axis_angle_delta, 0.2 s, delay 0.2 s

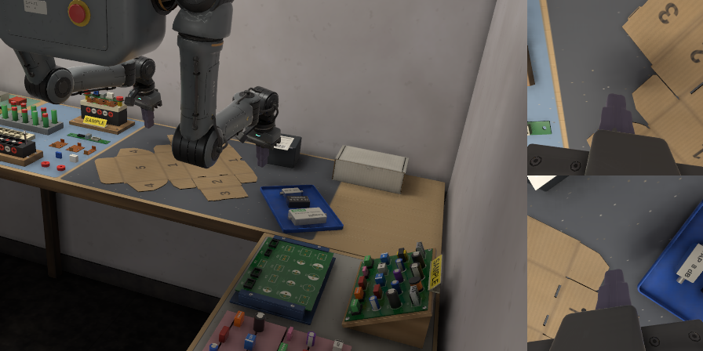R 479 -267 77, 24 0 -97, -24 -97 -6, 0. L 591 174 78, 24 0 -97, -24 -97 -6, 0. Base. Camera -976 -685 736, 87 25 -42, 31 -95 9

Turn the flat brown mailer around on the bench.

right position: 0.3 -0.5 -4.9; rotation: 0.02 1.00 -0.01 13.5
left position: 0.2 -0.5 -4.9; rotation: 0.01 1.00 0.01 13.5
